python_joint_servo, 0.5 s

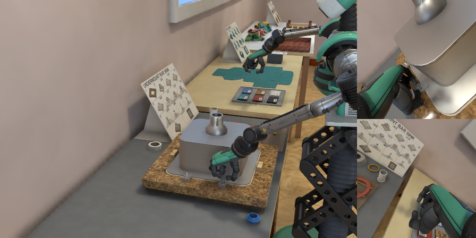R joints 76 104 -80 122 71 -48 33, 416 -430 983, 1 1 -100, 100 -10 0, 13, tips 17 27 107, 17 67 108, 6 43 74, -10 40 66, -21 39 59. L joints 66 100 -97 114 67 -20 17, 379 429 832, 0 0 -100, -98 18 0, 7, tips 17 -31 107, 18 -62 108, 7 -44 65, -10 -42 58, -21 -41 53. Torso joints 289. Base. Camera 144 1618 1513, 29 -89 -36, -95 -31 0
right.servo_j([1.333, 1.821, -1.397, 2.137, 1.232, -0.835, 0.576])
right.gripper.move(0.013)
right.move_thumb(0.017, 0.027, 0.107)
right.move_index(0.017, 0.067, 0.108)
right.move_middle(0.006, 0.043, 0.074)
right.move_ring(-0.010, 0.040, 0.066)
right.move_little(-0.021, 0.039, 0.059)
left.servo_j([1.145, 1.738, -1.690, 1.983, 1.173, -0.341, 0.290])
left.gripper.move(0.007)
left.move_thumb(0.017, -0.031, 0.107)
left.move_index(0.018, -0.062, 0.108)
left.move_middle(0.007, -0.044, 0.065)
left.move_ring(-0.010, -0.042, 0.058)
left.move_little(-0.021, -0.041, 0.053)
torso.move(0.289)
base.move(0.000, 0.000, 0.000)

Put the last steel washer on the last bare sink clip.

right.gripper.move(0.014)
left.servo_j([1.135, 1.713, -1.708, 1.960, 1.129, -0.315, 0.330])
left.gripper.move(0.000)
left.move_thumb(0.018, -0.035, 0.105)
left.move_index(0.019, -0.057, 0.106)
left.move_little(-0.022, -0.041, 0.053)
